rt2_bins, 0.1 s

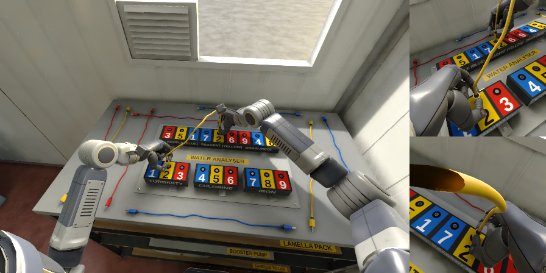R 639 -3 862, -2 36 -93, 99 17 5, 2, tips 18 34 107, 19 57 109, 6 45 62, -10 43 56, -22 42 50. L 459 165 859, -4 -45 -89, -98 18 -4, 2, tips 17 -34 107, 19 -57 109, 6 -45 63, -10 -43 56, -22 -42 51. Base. Camera 113 8 1388, 68 6 -73, 9 -100 0

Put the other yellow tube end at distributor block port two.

0 128 128 125 128 128 128 255 128 128 128 128 128 128 128 128 128 128 128 128 128 128 128 128 128 126 128 128 128 255 128 128 128 128 128 128 128 128 128 128 128 128 128 128 128 128 128 128
